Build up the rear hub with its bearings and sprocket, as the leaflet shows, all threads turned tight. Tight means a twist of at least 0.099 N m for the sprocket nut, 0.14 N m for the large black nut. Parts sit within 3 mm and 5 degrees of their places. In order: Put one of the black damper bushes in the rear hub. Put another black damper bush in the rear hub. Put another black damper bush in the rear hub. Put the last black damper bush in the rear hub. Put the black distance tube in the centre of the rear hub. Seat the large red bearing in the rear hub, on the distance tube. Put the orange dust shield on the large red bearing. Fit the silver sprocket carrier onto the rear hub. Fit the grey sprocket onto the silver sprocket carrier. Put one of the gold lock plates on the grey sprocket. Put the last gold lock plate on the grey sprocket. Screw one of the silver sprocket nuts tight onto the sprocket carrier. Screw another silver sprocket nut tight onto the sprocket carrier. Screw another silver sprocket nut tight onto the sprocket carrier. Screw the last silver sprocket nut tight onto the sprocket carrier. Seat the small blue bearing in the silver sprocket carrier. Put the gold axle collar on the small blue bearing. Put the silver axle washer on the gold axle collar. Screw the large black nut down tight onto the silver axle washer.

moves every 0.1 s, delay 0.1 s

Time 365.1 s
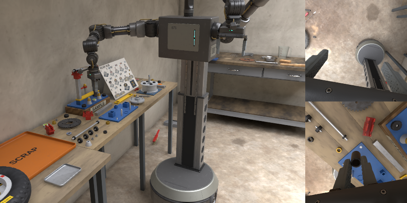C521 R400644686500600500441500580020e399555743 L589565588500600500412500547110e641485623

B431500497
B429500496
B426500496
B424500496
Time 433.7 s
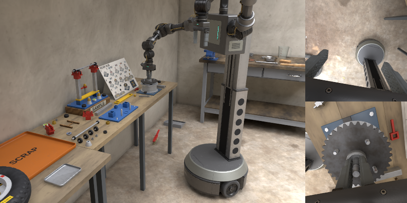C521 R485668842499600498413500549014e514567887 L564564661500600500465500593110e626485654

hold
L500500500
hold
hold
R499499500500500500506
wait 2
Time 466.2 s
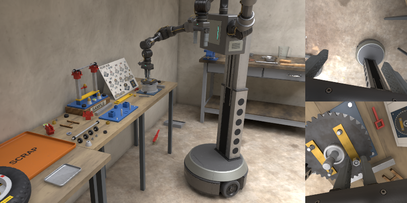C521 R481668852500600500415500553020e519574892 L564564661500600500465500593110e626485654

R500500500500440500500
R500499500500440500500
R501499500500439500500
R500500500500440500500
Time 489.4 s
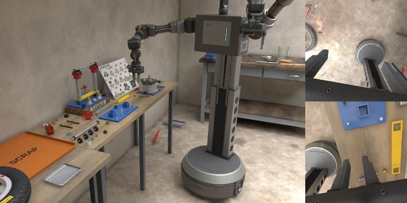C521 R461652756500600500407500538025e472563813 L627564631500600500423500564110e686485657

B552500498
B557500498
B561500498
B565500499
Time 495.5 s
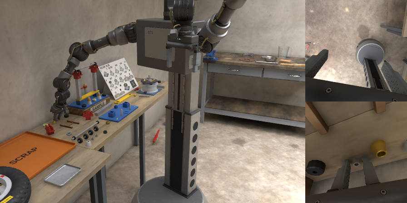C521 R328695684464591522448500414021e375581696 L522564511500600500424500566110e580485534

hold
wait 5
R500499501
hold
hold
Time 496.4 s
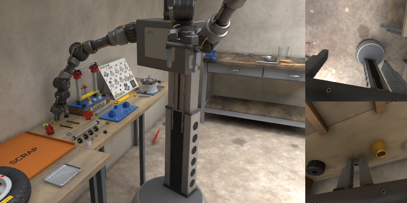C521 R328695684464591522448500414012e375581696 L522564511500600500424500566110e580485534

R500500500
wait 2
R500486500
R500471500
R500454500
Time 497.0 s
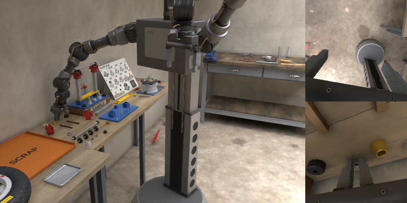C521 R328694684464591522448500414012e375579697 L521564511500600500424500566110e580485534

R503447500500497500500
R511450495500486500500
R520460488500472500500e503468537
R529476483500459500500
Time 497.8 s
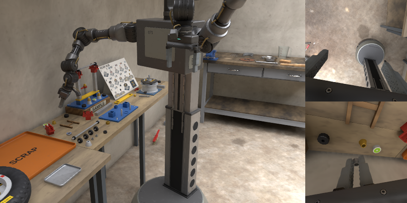C521 R341669676458591496509500400012e377560723 L522564511500600500424500566110e580485534

R541497479499449499500
R542496479499449499500
R542496480499449500500
R542496481499449500500
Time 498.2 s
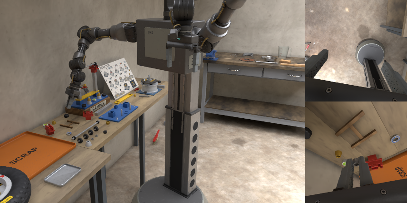C521 R357667668470591471570500428012e381558733 L522564511500600500424500566110e580485534

R543496482500449500500
R543496482500449500500
R543496484500449499500
R542496485500450499500
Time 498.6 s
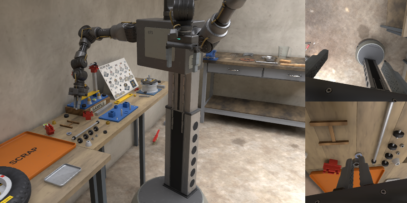C521 R373665660495591458599501488012e382558734 L522564511500600500424500566110e580485534

R541496486500452499500
R534497489500460500500
R524498492500471500500e490499478
R513499496500484500500
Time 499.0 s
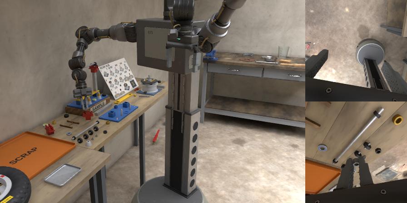C521 R388664655521591463587500549012e378559727 L522564511500600500424500566110e580485534

R505499499
hold
hold
hold
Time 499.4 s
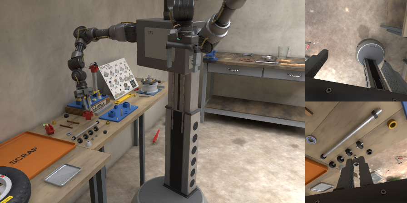C521 R392664654526591466579500561012e377558723 L522564511500600500424500566110e580485534

B498500497
B492500489
B483500477
B473501465
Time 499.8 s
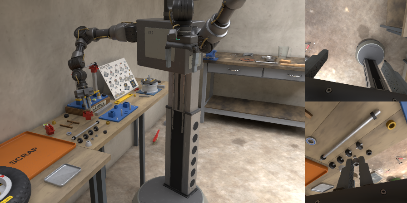C521 R392664656525591466580500560012e378558726 L520565511500600500425500566110e579485534

R502499505 L502497506 B464501454
L501497506 B457502444
B451503436
R501499501 B446504429
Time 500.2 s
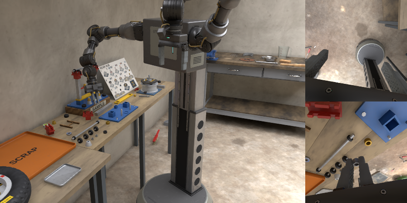C521 R403664683521591463587500549012e398558754 L512564524500600500434500575110e573485538

B442504425
R501499500 B439504422
L503499501 B438504421
B437505419
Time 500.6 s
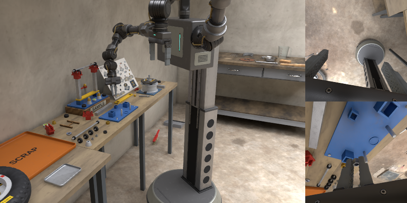C521 R428664725512591459596500529012e439558795 L500564546500600500452500588110e563485547

B439505420
B443504427
B447504434
B454503441
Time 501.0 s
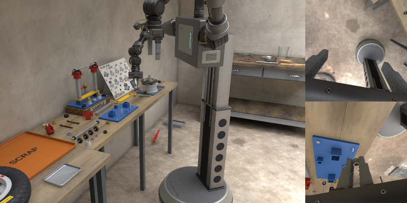C521 R466664763503590457600500507012e492558828 L495564572500600500473500596110e556485558

B461502450
B469502462
R498501498 L498501498 B478501472
R497501498 B487501483
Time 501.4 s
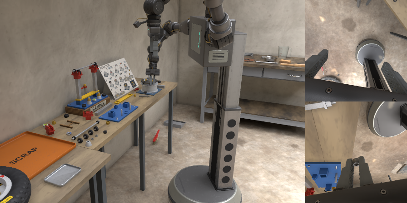C521 R495664782496590458600501491012e530558843 L495564589500600500488500599110e552485566

L498501497
R497500498
hold
hold
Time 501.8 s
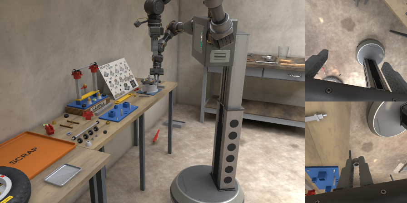C521 R500664784495591458599500489012e537558845 L495564592500600500491500600110e553485568

hold
hold
hold
hold
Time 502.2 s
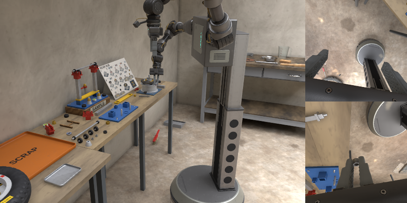C521 R500664785495591458599500489012e537558845 L495564592500600500491500600110e552485568

L499501499
hold
hold
R498497511
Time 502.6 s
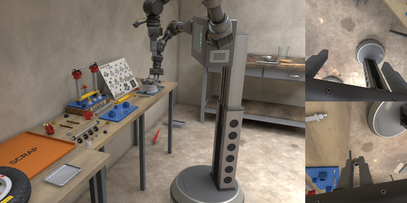C521 R500664785495591458599500489012e537558845 L494564592500600500491500600110e552485568

R495495524
R491492538
R488490546
R487488551
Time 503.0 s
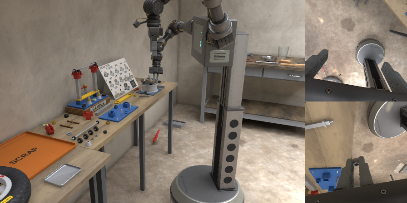C521 R498662792495591458599500489012e541557847 L494564592500600500491500600110e552485568

R487488552
R487488552
R487489551
R488493550501501500500
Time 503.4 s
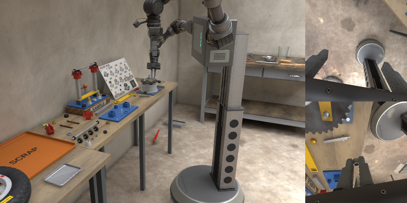C521 R493657813495590458599500489012e546555849 L495564592500600500491500600110e552485568

R488499546
R492509533
R496516517
R499513505500500500500
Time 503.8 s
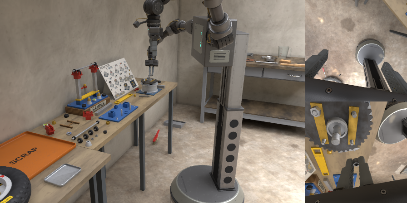C521 R489657830495591458599500488012e543555848 L495564592500600500491500600110e552485568

hold
R501501499
hold
hold
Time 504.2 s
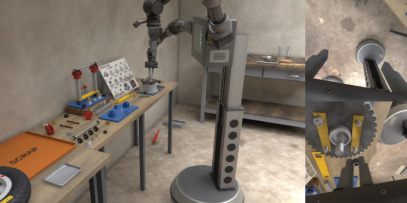C521 R489660831495591458599500488012e542557847 L494564592500600500491500600110e552485568

R500508500
R500514500e492503497
R500515500
R499509500
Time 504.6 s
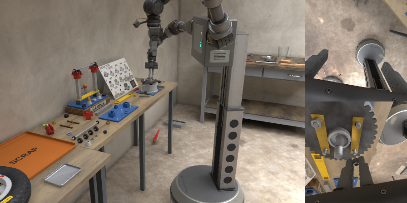C521 R489663831495590458599500488012e540557846 L495564592500600500491500600110e552485568

R500507500
R501507500
R501507500
R500507500
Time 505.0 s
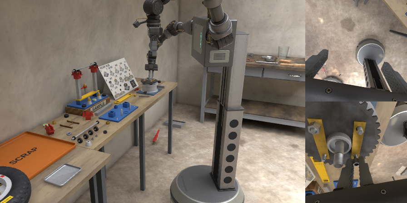C521 R489666831495591458599500488012e538559845 L494564592500600500491500600110e552485568

hold
hold
hold
R500501500500500500510
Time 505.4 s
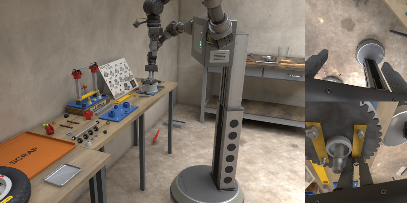C521 R489668831495591458599500488012e538560845 L495564592500600500491500600110e552485568

R500501500500500500508
hold
hold
R500500500
hold
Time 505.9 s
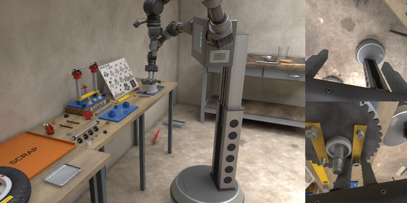C521 R489668831495591458599500488020e538560845 L494564592500600500491500600110e552485568

R501499500503500500500
R500499500507500499500
R500500499513500498500
R500500499517500498500
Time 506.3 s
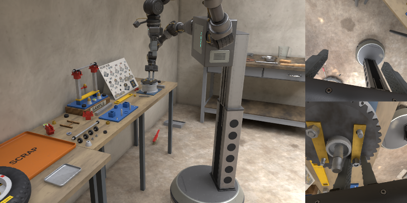C521 R489668831496593463599500488020e538559845 L495564592500600500491500600110e552485568

R500500499520500498500
R500500500521500498500
R500500500519500498500
R500499500515500498500
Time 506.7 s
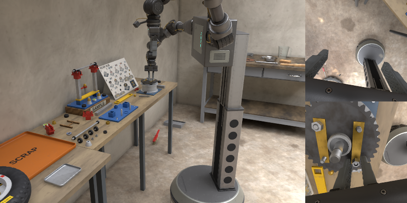C521 R489668831498599488599500487020e536557845 L495564592500600500491500600110e552485568

R500499500510500499500
hold
hold
hold
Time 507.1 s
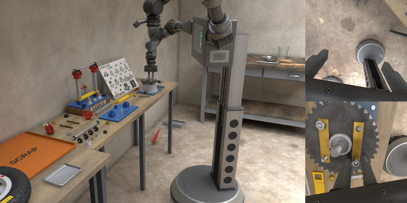C521 R489668831500600500599500488020e533556843 L494564592500600500491500600110e552485568

R500500500500500500480
hold
hold
hold
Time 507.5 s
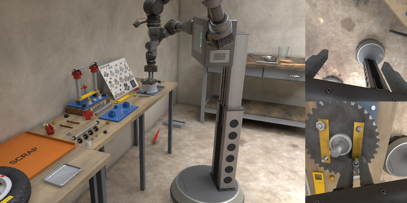C521 R489668831500600500599500488012e533556843 L495564592500600500491500600110e552485568

R500500500500512500500
R500500500500533500500
R500500500499550500500
R500500500499557500500
